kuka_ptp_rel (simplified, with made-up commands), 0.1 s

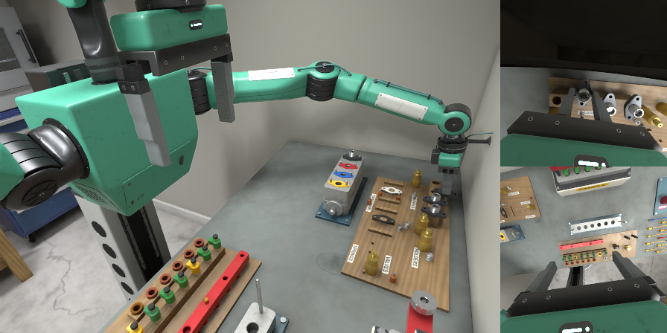R joints 144 40 -110 105 132 -97 59, 465 -187 474, 0 0 -100, 0 -100 0, 110. L joints 90 35 -112 41 107 -68 -2, 802 454 73, 13 -1 -99, -11 -99 0, 33. Torso joints 632. Base. Camera 674 -411 592, -47 73 -50, 87 49 -9

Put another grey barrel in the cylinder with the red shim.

L: PTP_REL {A1 0.02, A2 0.10, A3 -0.02, A4 0.22, A5 -0.05, A6 0.06, A7 0.12}
